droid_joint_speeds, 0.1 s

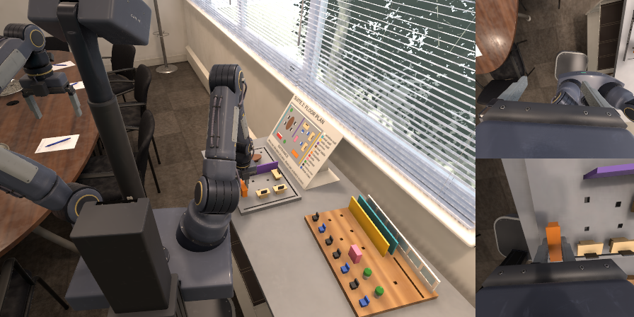R joints -11 40 -38 122 13 18 -44, 360 -301 72, 0 -1 -100, 24 -97 1, 23. L joints -35 -13 -12 90 -22 110 17, 277 271 513, 0 0 -100, 0 -100 0, 110. Torso joints 545. Base. Camera -568 -225 958, 79 -5 -62, -8 -100 -2

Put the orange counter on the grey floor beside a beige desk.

[0.12, 0.06, 0.08, -0.02, 0.01, -0.07, -0.04, 1.00, 0.00, 0.00, 0.00, 0.00, 0.00, 0.00, 0.00, 0.00, 0.000, 0.000, 0.000, 0.00]
